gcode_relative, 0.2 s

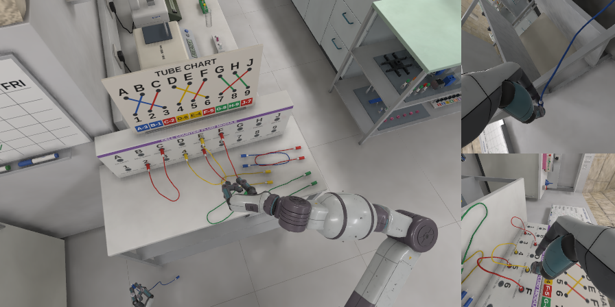R 734 -59 1101, 87 4 -50, -2 100 5, 8, tips 21 38 153, 23 78 155, 9 55 92. L 567 539 370, 89 44 14, -43 90 -7, 0, tips 22 -43 153, 24 -72 156, 9 -55 81. Base. Camera 427 47 2002, 42 -13 -90, -29 -96 0

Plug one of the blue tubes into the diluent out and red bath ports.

T1 G91 G1 X-1.0 Y-0.2 Z0.2
T2 G91 G1 X1.0 Y-0.1 Z18.5 A0.0 B0.0 C0.0 S0.0
